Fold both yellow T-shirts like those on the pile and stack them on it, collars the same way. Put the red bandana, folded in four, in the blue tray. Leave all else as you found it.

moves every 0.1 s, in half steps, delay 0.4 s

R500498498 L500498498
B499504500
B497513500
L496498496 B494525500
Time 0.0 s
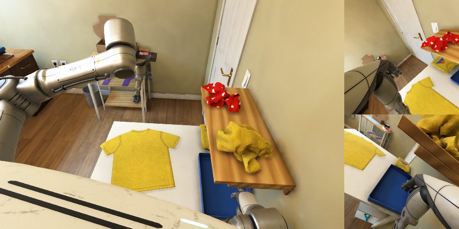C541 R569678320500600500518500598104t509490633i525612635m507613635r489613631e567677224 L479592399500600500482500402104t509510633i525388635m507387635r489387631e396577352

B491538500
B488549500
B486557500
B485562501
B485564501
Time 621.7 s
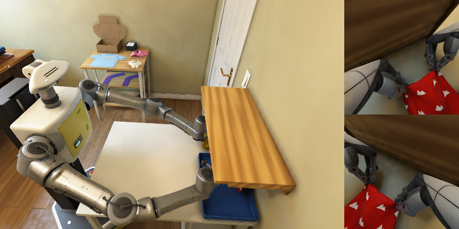C541 R596681368572565525564425512000t517542635i527554636m507556635r489552631e462674320 L597681400566566464438575523000t518452634i527441637m505442634r489448631e478678476

Rt505541478 Lt505464479
Rt505541478 Lt505464479
Rt505541478 Lt505464479
Rt505541478 Lt505464479
Rt505541478 Lt505464479
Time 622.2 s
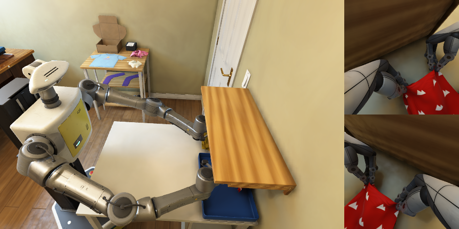C541 R596681368572565525564424512000t517542635i527554636m507556635r489552631e462674320 L597681401566566464438575523000t518452634i527441637m505442634r489448631e478678476

Rt505541478 L496498502t505464479
R496502502498500502500t505541478 L496502502t505464479
R494506502t505541478 L494506502502500502500t505464479
R492508502498500504500t505541478 L494510500502500504500t505464479
R490510502498500506500t505541478 L492510502502500504500t505464479
R490510504t505541478 L490514502502500504500t505464479
R488514503500500504500t505541478 L488514501502500504500t505464479
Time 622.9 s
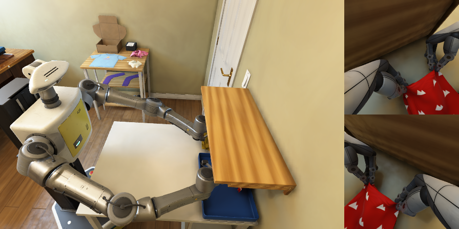C541 R596681368571566524565425512000t517542635i527554636m507556635r489552631e462674320 L597681401566566464438575523000t518452634i527441637m505442634r489448631e477678476

R484514503498500506500t505540478 L486514501502500504500t505464479
R482512501498500506500t505541478 L482514501504500504500t505464479
R478514501498500506500t505541478 L478514503504500506500t505464479
R478516501498500506500t505541478 L478516503504500506500t505464479
R476516503498498508500t505540478 L478516503502500506500t505464479
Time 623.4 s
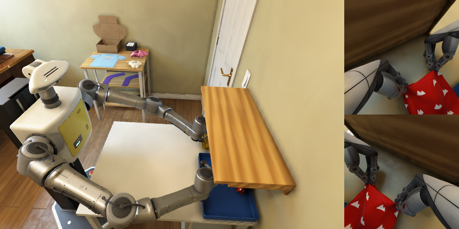C541 R594685368569568524568427513000t517542635i527554636m507556635r489552631e462672318 L595685401564569465435572524000t518452634i527441637m505442634r489448631e477678478

R476518501498498508500t505540478 L476518501502500506500t505464479
R476518501498500508500t505541478 L476518503504500508500t505464479e501490514
R476518501498500508500t505541478 L476518501504502508500t505464479e503486514
R476516503498500508500t505540478 L476516501504502508500t505464479e501488512
R476520503498498508500t505540478 L476518503504500508500t505464479e500494510
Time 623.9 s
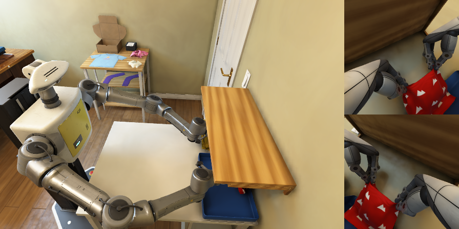C541 R590690368566572522571431514000t517542634i527554636m507556635r489552631e460667313 L591690401561572467433569526000t518452634i527441637m505442634r489448631e477678483

R476518501498498508500t505540478 L476520503504500508500t505464479e500494508
R474520501498498510500t505540478 L476520501504500508500t505464479e500494508
R474518503498500510500t505540478 L474518501504502508500t505464479
R476518503498500508500t505540478 L474518503504502508500t505464479
R476518503498500508500t505540478 L476520503504500508500t505464479
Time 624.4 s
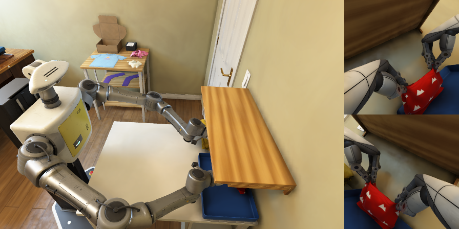C541 R583696369560577521576437516000t517542634i527554636m507556635r489552631e459663308 L585695401555577469428563528000t518452634i527441637m505442634r489448631e477676488

R476520501498500510500t505540478 L476520501504500508500t505464479
R476518501496498510500t505540478 L476520501506500510500t505464479
R476518503496498510500t505540478 L476518501506502510500t505464479
R476516503498498510500t505540478 L476516501504502510500t505464479
R478516503498500510500t505540478e502476504 L478516503504500510500t505464479
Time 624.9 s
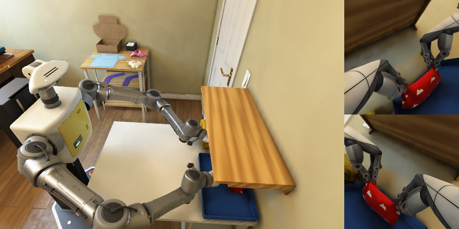C541 R577702369554582520580443518000t517542634i527554636m507556635r489552631e458659305 L578701402550582471424557531000t518451634i527441637m505442634r489448631e477675492

R478516501498500510500t505540478e506474506 L478516503504500508500t505464479
R478516501498500510500t505540478e506480506 L478516503506500508500t505464479
R480514501498498510500t505540478 L478516501506500508500t505464479
R482512501496498508500t505540478 L482510501504500508500t505464479
R482512501496500508500t505540478 L482512501502502508500t505464479
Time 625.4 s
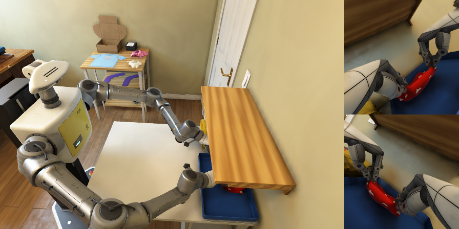C541 R571707369546587519585451520000t517542634i527554636m507556635r489552631e457653304 L573707402542587474419549533000t518451634i527441637m505442634r489448631e477673494

R482512501498500508500t505540478 L484512501504502506500t505464479
R484510501498500506500t505540478 L484512501504500506500t505464479
R486510501498500506500t505540478 L486508501t505464479
R488508501t505540478 L488508501502500504500t505464479
R488506501500498504500t505540478 L490506502502500504500t505464479e502492496
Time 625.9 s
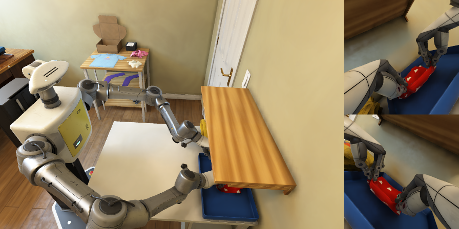C541 R566712369539591517588458521000t517542634i527554636m507556635r489552631e457648304 L568712402536590477416542535000t518451633i527441637m505442634r489448631e477671496

Rt505540478 L492502502t505464479e502488498
Rt505540478 Lt505464479e502496496
Rt505540478 Lt505464479
Rt505540478 Lt505464479
Rt505540478 Lt505464479
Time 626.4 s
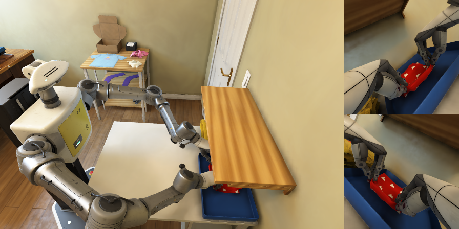C541 R563715370535592516590462522000t517542634i527554636m507556635r489552631e457646304 L564715402532592478415538536000t518451633i527441637m505442634r489448631e477670496

Rt505540478 Lt505464479
Rt505540478 Lt505464479
R498498500t505540478 Lt505464479
Rt505540478 Lt505464479
Rt505540478 Lt505464479
Rt505540478 Lt505464479
Rt505540478 Lt505464479
R498500502t505540478 L498500502t505464479
R496502502t505540478 L496502502t505464479
R492506500t505540478 L492506502500500502500t505464479
R490510500498500502500t505540478 L490510502t505464479
R488512501t505540478 L490512502t505464479
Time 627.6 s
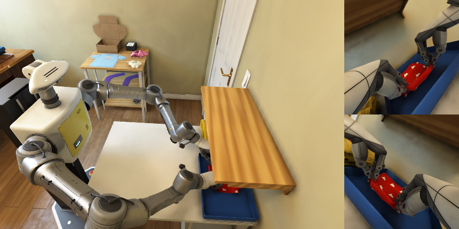C541 R563715370534593516590463522000t517542634i527554636m507556635r489552631e457646304 L564715402532592479415538536000t518451633i527441637m505442634r489448631e477669496

R488510501t505540478 L490512504502502502500t505464479
R490510500500502502500t505540478 L490512504t505464479
R492508500t505540478 L490508502t505464479
R494504502t505540478 L492506502t505464479i491530486
Rt505540478 Lt505464479
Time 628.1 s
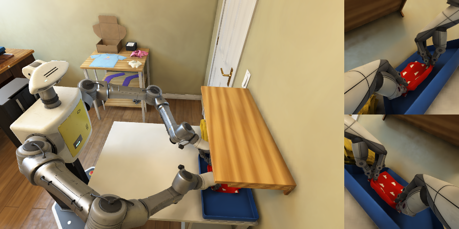C541 R561717370534593515590464522000t517542634i527554636m507556635r489552631e457647304 L563717402531593479414537536000t518451633i527441637m505442634r489448631e477671497

R496498500t505540478 Lt505464479
Rt505540478 Lt505464479
Rt505540478 Lt505464479
Rt505540478 Lt505464479
Rt505540478 Lt505464479
